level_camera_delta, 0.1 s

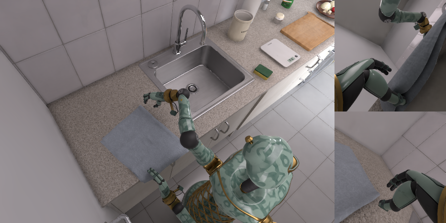R -38 873 572, -32 94 10, -89 -34 29, 36, tips 13 15 104, 18 64 105, 4 64 105. L -20 964 251, -73 9 68, 7 100 -6, 69, tips 13 1 105, 18 -81 105, 4 -80 105. Camera 1867, 4 85 52, 100 -5 0

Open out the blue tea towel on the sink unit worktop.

R500500500t500499500i500500500m500500500 L502494498500500500499t500500500i500500500m500500500
